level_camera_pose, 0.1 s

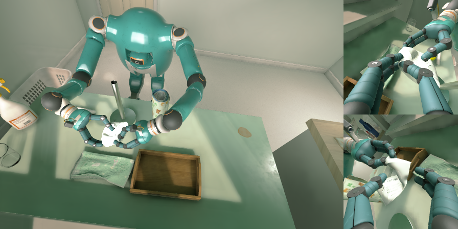R -215 582 312, 84 39 -38, -54 64 -55, 60, tips 0 -39 145, 12 38 147, -12 38 147. L -153 569 283, -85 50 -14, -28 -22 93, 0, tips 0 4 146, 12 -3 146, -12 -5 148. Camera 1511, 8 80 60, 100 -10 0
R446646328584539462446564445060t500500500i500500500m500500500 L462642321415550486472478593000t500500500i500500500m500500500

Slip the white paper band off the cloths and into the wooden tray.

R441642329584539463446564444060 Lt500473483i500518490m500523487
